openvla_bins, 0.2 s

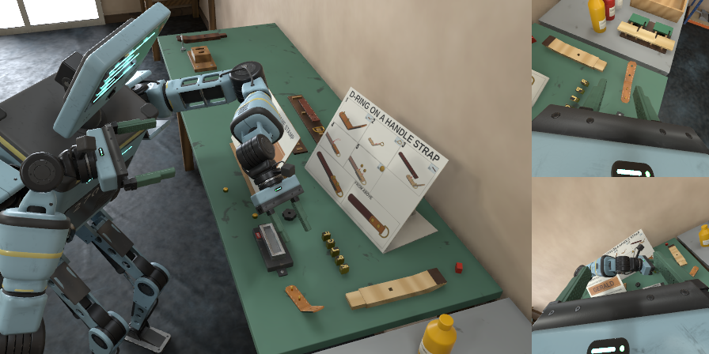R -205 -56 920, 89 -23 39, 40 81 -43, 110. L 70 127 1115, 45 89 -7, -85 41 -35, 48. Base. Camera 967, 0 -78 -63

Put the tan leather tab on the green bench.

128 128 128 128 128 128 255 131 163 125 139 116 141 111 128 128 128
